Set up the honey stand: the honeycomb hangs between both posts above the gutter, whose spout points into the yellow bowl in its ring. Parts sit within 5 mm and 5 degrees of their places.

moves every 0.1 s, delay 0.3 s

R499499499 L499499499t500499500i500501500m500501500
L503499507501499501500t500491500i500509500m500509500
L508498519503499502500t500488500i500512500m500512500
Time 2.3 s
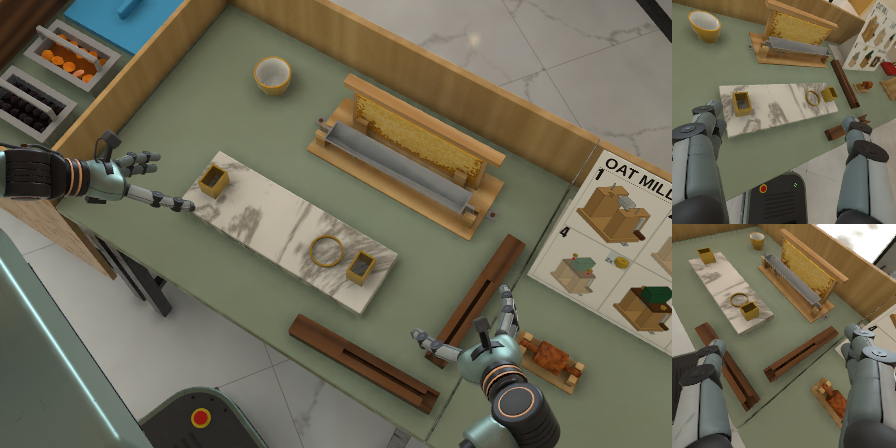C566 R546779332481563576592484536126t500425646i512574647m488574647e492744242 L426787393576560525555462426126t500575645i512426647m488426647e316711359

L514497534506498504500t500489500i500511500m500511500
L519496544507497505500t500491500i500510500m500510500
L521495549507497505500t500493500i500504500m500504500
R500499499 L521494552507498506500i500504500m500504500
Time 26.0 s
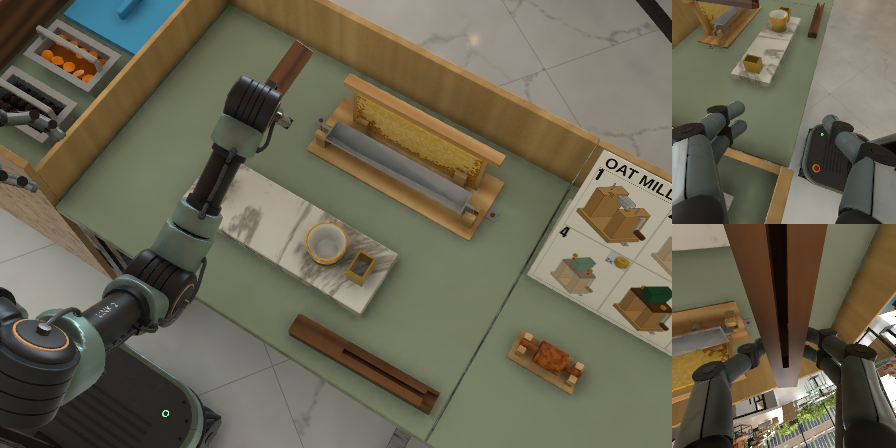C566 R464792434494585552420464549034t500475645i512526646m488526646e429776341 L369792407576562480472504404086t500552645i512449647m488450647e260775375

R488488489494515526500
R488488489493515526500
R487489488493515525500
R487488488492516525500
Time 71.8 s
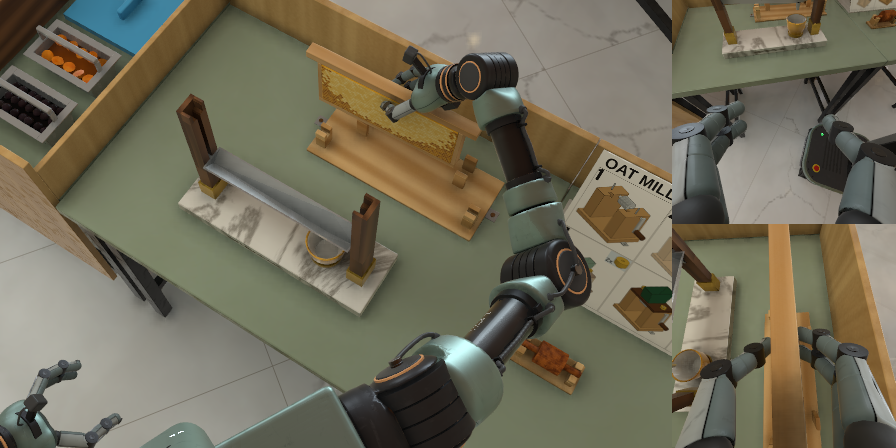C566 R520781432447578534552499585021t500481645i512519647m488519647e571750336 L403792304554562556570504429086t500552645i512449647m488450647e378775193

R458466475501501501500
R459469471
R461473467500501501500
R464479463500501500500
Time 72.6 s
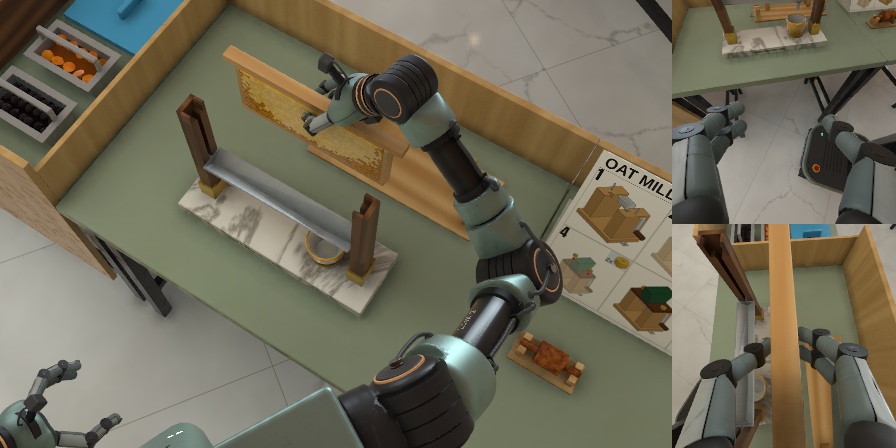C566 R487759411447577536555499584021t500481645i512519647m488519647e563755339 L403792304554562556570504429086t500552645i512449647m488450647e378775193

R482498471501500502500
R485498477501499503500
R490497483501499502500
R495496490
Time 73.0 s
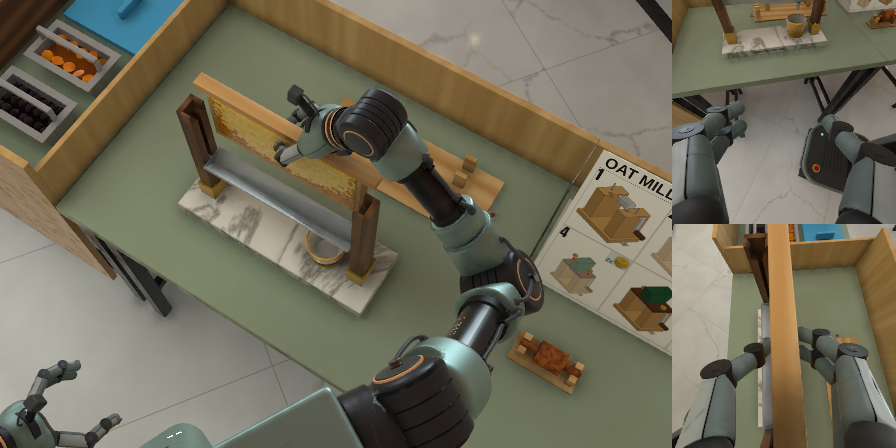C566 R477759397447577536555498584021t500481645i512519647m488519647e558761337 L403792304554562556570504429086t500552645i512449647m488450647e378775193

R498496495501500501500
hold
hold
hold
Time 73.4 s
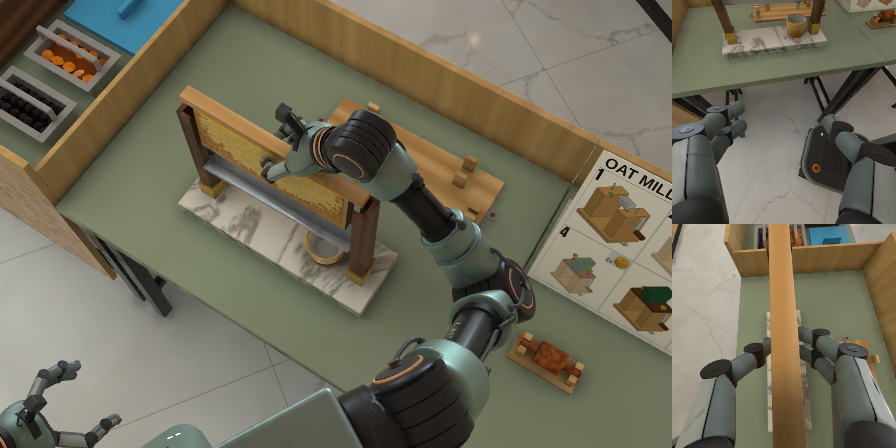C566 R474759392445575537554499584021t500481645i512519647m488519647e556765335 L403792304554562556570504429086t500552645i512449647m488450647e378775193

hold
hold
hold
hold
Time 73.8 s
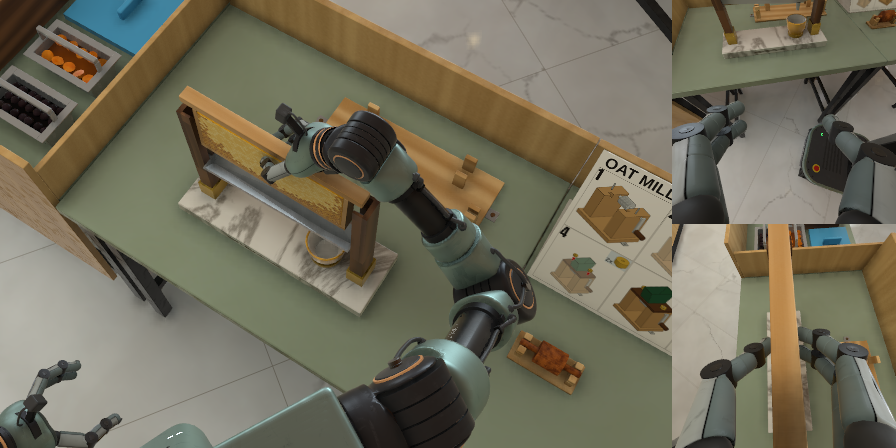C566 R473759392445575537555499584021t500481645i512519647m488519647e556765334 L403792304554562557570504429086t500552645i512449647m488450647e378775193

R501497498
hold
hold
hold
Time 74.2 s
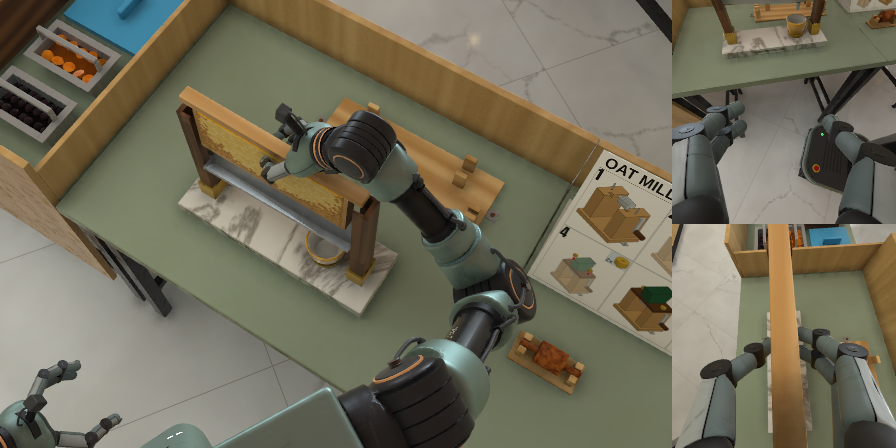C566 R473759392445575537555499584021t500481645i512519647m488519647e556765334 L403792304554562556570504429086t500552645i512449647m488450647e378775193

R502499496
R503503496
R503505496
R502505497
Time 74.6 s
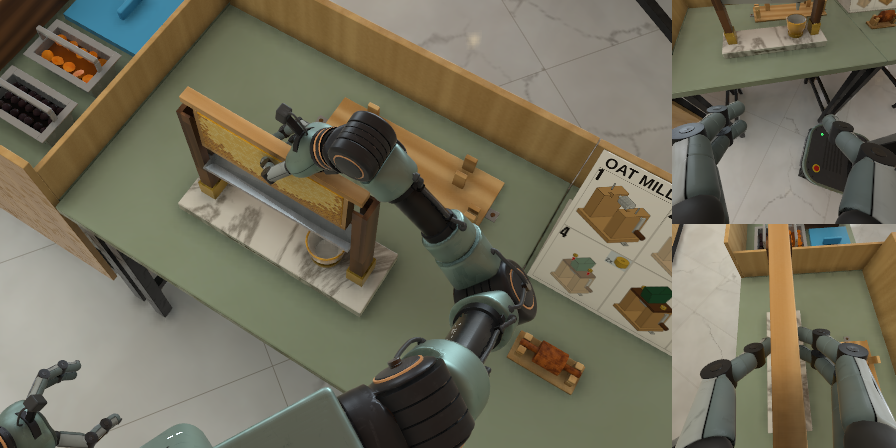C566 R474760392445575537555499584021t500481645i512519647m488519647e556765334 L403792304554562556570504429086t500552645i512449647m488450647e378775193

R502503497
R503500496
R503500496500500499500
R501501497499500497500
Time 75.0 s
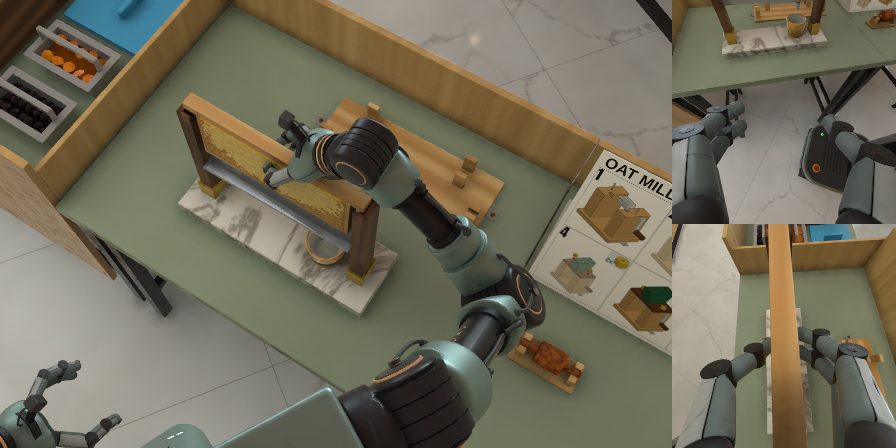C566 R474763392445575537555499584021t500481645i512519647m488519647e559766332 L403792304554562556570504429086t500552645i512449647m488450647e378775193

R500503498t500525488m500479491
R499504499499500499500
R500506498
R501504497
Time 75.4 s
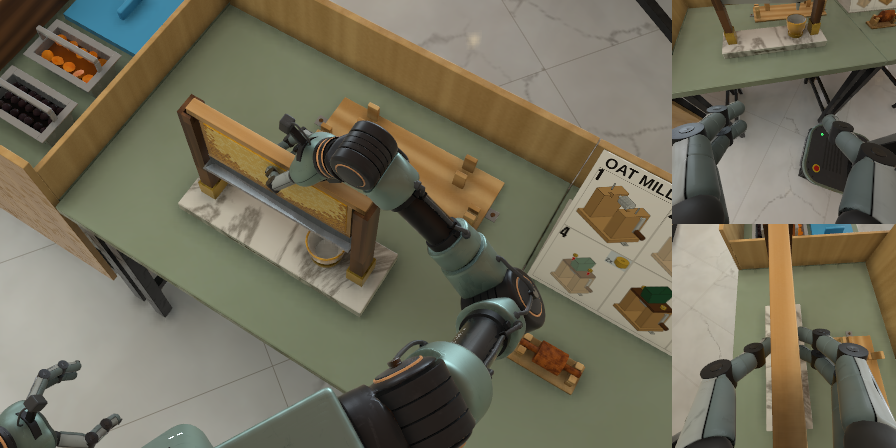C566 R475766391446576536554499584021t500481645i512519647m488519647e559766331 L403792304554562557570504429086t500552645i512449647m488450647e378775193

R502501497
hold
hold
hold
